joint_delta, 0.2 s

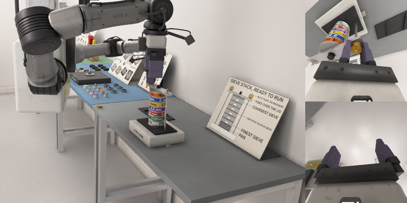R joints -1 123 18 100 125 -98 18, 386 -470 483, 0 0 -100, 0 -100 0, 94. L joints 87 53 -77 114 93 -101 -137, 472 254 268, 0 0 -100, 30 95 0, 27. Torso joints 344. Base. Camera 245 -1536 721, 13 95 -30, 99 -12 5

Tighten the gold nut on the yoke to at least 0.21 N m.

L493497510499498494277515
